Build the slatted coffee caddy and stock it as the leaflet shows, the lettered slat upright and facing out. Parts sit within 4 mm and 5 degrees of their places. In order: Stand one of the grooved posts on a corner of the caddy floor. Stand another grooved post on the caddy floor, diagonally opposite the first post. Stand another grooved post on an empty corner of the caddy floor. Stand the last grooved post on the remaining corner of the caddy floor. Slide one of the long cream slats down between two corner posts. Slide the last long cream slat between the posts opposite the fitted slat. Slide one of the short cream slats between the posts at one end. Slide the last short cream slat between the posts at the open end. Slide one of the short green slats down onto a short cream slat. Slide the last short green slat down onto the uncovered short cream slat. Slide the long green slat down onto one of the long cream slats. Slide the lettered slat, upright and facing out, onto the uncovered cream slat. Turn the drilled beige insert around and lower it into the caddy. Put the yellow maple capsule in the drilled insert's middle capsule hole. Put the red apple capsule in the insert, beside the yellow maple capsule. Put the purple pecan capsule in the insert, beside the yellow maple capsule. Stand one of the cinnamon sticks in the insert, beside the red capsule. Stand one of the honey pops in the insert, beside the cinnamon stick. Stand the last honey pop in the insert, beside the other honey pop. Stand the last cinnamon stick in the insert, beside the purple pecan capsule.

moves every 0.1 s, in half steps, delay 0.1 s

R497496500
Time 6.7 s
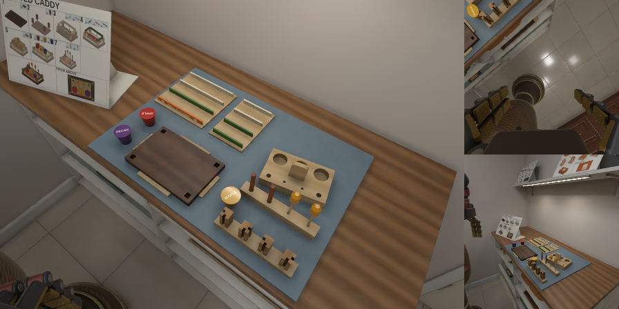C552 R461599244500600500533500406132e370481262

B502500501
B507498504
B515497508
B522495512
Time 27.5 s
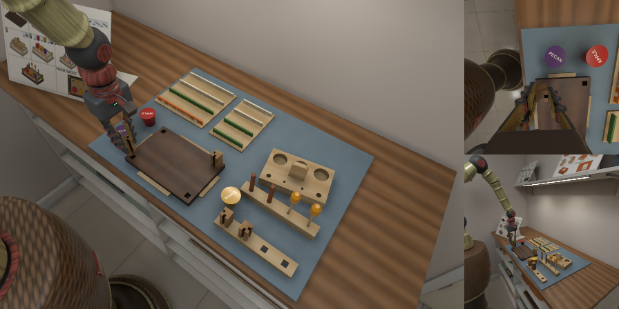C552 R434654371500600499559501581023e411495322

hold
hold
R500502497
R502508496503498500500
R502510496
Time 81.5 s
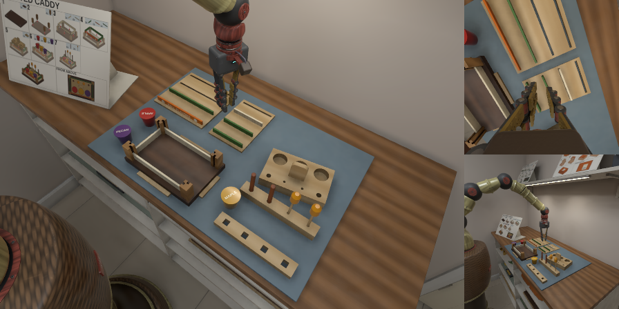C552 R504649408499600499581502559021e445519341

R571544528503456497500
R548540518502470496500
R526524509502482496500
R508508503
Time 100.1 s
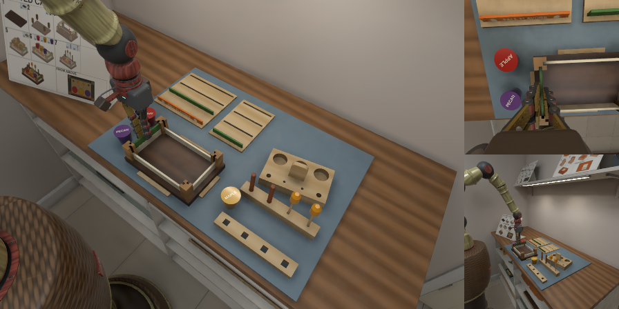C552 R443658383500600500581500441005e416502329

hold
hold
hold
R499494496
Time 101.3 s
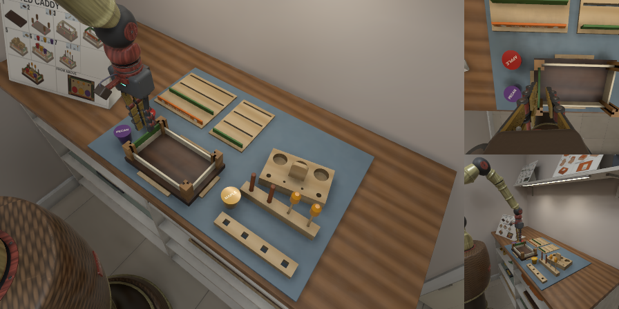C552 R447649383500600500586500449018e415498324

R572498509500446500500
R576498507501442499503
R576496507501440499500
R576496507500438497500
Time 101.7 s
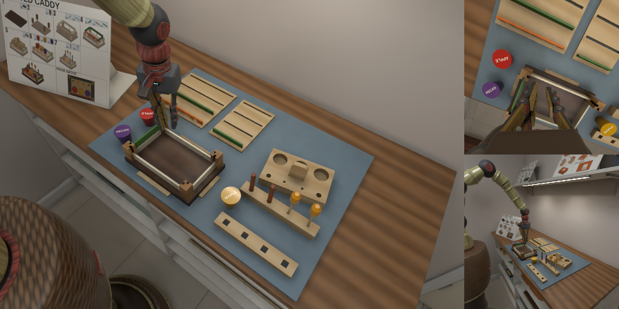C552 R463649386499600500599501488018e423501327

R577496509500438497500
R579496510501440499500
R579496510501440499500
R577500509500440497500
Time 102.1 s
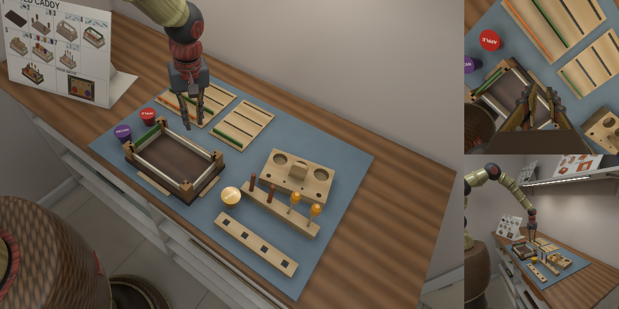C552 R480649388499600500594501533021e431505329

R575508509500440497500
R572518509501442499500
R562532507501450499500
R549542504501462499500
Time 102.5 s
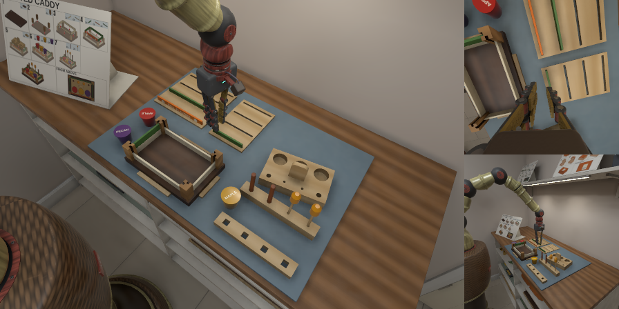C552 R496652391499600500571501570021e441512333

R530534500500476497500
R513518499500488497500
R501504499
R497498497501500499500
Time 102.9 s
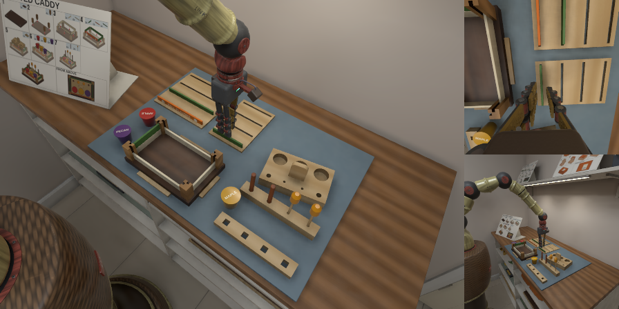C552 R502659392499600499559501581021e447519336

hold
hold
hold
hold
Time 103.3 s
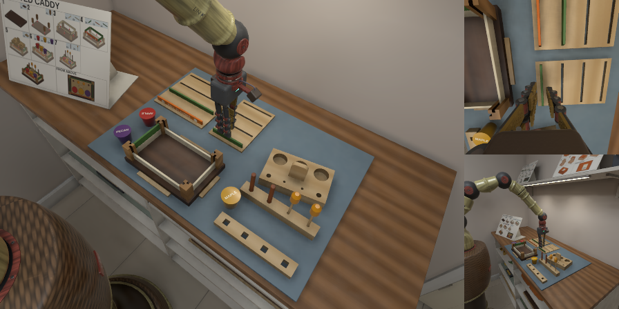C552 R502659392500600500559500581021e447519336

R499496499
hold
R499496499
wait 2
R500504497
R500514497
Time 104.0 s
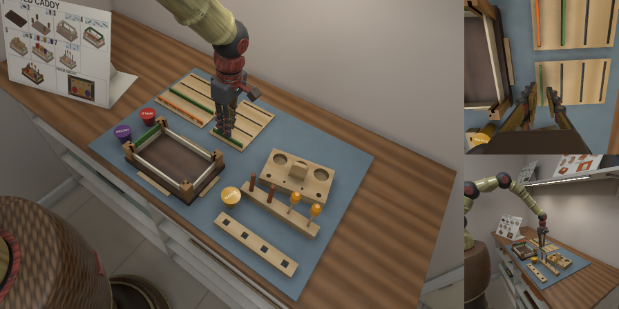C552 R502659392500600500559500581021e447519336

R497528497
R499538499
R499532499
R499518496500500500479
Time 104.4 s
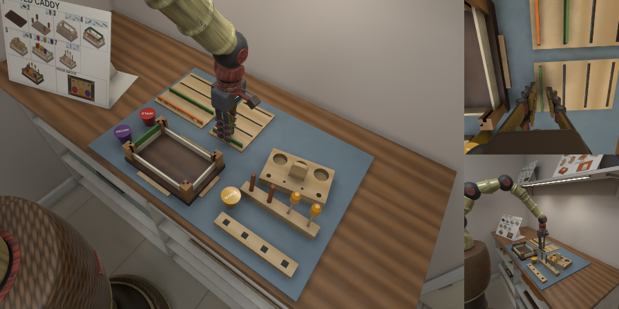C552 R502667392499600500559501581021e449523338

R499504496
hold
hold
hold
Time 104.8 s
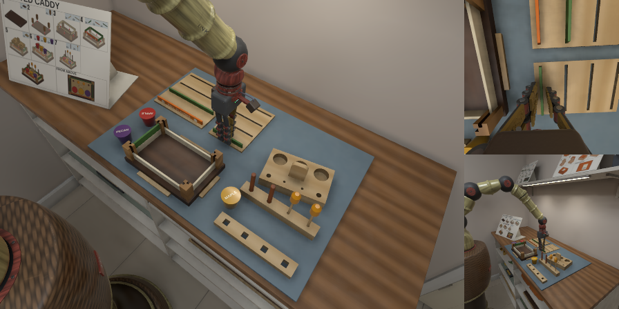C552 R502668392500600500559501581015e450524338

hold
hold
hold
hold
